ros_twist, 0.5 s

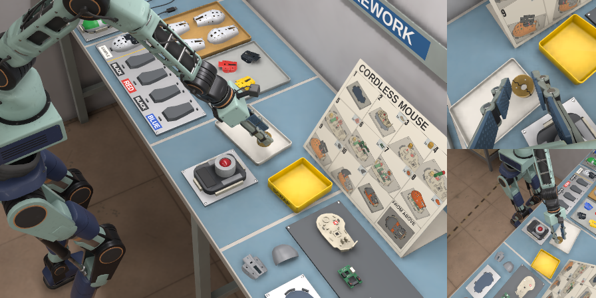R 560 -336 94, 55 -22 -81, -36 -93 1, 38. Camera -140 -1243 1334, 35 56 -75, 85 -53 0

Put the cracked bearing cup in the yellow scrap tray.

twist: {linear: {x: 0.015, y: -0.215, z: 0.000}, angular: {x: 0.00, y: 0.01, z: -0.25}}
gripper: {position: 0.029}
